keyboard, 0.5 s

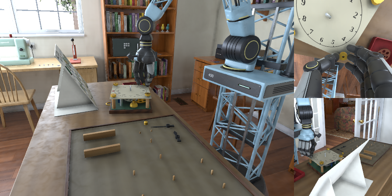R -3 295 957, 0 100 -1, -49 1 87, 21, tips 0 -22 176, 30 17 176, 0 22 178, -30 17 177. Base. Camera 396, 1 38 93, 100 -2 0

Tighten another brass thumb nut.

> e51 x15 middle 0 -1 0
